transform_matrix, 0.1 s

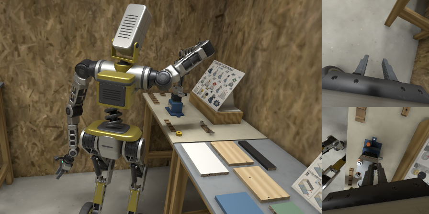R 440 -288 1003, 0 0 -100, 80 -60 0, 12. L 20 411 368, -23 46 -86, 83 56 8, 40. Base. Camera -1180 -389 1448, 92 12 -36, 17 -98 11
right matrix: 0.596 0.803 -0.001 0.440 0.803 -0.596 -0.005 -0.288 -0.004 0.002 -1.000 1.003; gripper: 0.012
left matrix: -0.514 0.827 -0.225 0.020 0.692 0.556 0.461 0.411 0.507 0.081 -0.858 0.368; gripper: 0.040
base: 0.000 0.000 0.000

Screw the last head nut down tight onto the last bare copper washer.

right matrix: 0.670 0.743 -0.002 0.440 0.743 -0.670 -0.005 -0.287 -0.004 0.002 -1.000 1.004; gripper: 0.000
left matrix: -0.515 0.827 -0.225 0.020 0.692 0.556 0.461 0.411 0.507 0.081 -0.858 0.367
